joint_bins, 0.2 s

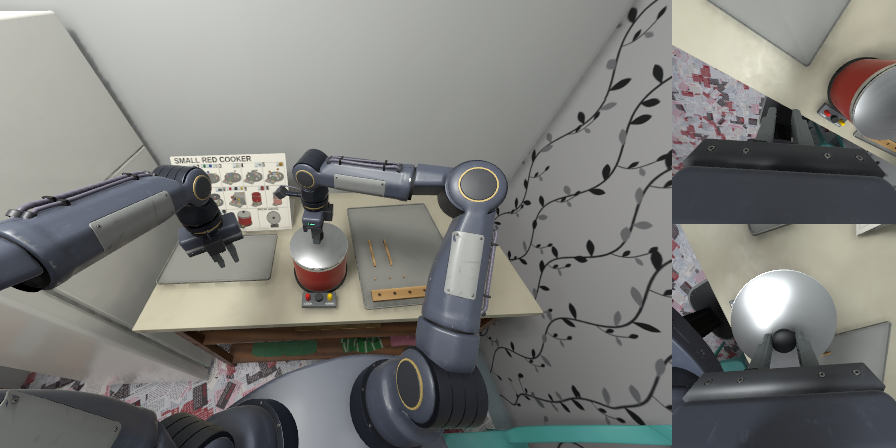R joints 13 46 60 89 -53 86 -12, 470 -73 1000, 0 0 -100, 93 -36 0, 33. L joints -28 15 -12 100 -17 72 36, 414 160 1040, -1 0 -100, 24 -97 0, 22. Torso joints 490. Base. Head -14 47. Camera 49 -20 1503, 66 -17 -74, -25 -97 0

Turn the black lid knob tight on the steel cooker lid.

125 124 121 128 133 125 177 62 128 128 128 128 128 128 128 51 128 128 128 128 128 128
